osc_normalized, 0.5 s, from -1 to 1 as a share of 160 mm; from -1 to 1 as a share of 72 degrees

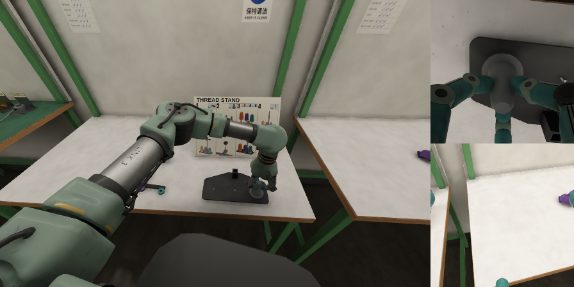R 460 -472 356, 94 -3 -34, -20 -86 -47, 142, tips 0 -82 147, 71 41 147, -71 41 147. L 504 -49 62, 0 0 -100, -73 68 0, 21, tips 0 18 145, 16 -9 146, -17 -8 147. Base. Head 15 40. Camera 106 19 590, 73 20 -65, 26 -97 0

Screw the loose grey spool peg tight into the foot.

[0.000, 0.000, 0.000, 0.000, 0.000, 0.000, -1.00, 0.000, 0.000, 0.000, 0.000, 0.000, 0.000, 0.000, 0.000, 0.000, 0.000, -0.001, -0.002, -0.001, -0.001, -0.753, 0.91, 0.000, 0.000, 0.000, 0.000, 0.000, 0.000, 0.000, 0.000, 0.000, 0.000, 0.000, 0.000, 0.000, 0.000]
